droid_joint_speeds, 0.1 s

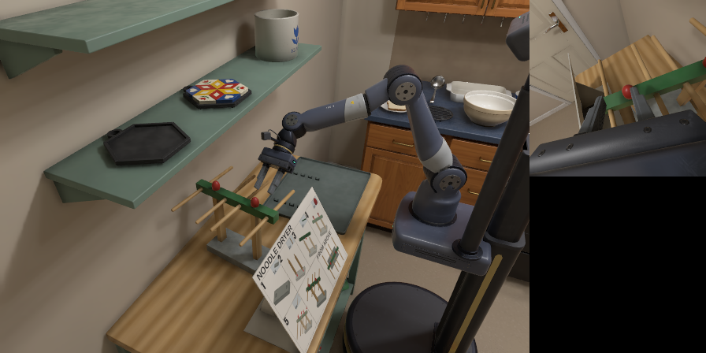R joints -22 37 71 -124 -55 -81, 557 364 1172, 12 78 -61, 97 -21 -8, 42. Torso joints 582. Base. Camera 142 1182 1865, 37 -73 -58, -90 -44 -2

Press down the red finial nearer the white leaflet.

[-0.07, 0.02, 0.02, 0.17, 0.39, -0.26, 0.61, 0.000, 0.000, 0.000, 0.00]
